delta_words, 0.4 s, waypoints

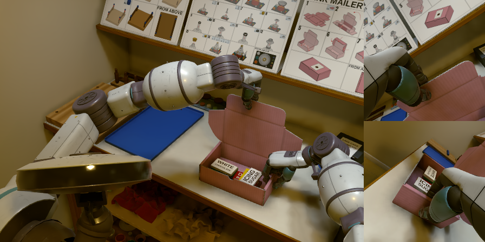R 317 985 1035, -13 99 9, -84 -15 52, 0, tips 22 52 153, 25 75 154, 9 56 78. L 234 745 1181, 13 97 22, -50 26 -82, 1, tips 22 -44 154, 30 -65 155, 6 -65 155. Base. Camera 1852, 0 57 82, 100 0 0

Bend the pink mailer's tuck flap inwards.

R down 8 tipnear 1 open 1t503522491i503478492m500500500 L left 10 down 5 near 20 tipaway 11 tipright 7 close 1t501486496i499510496m500507498 B500500500
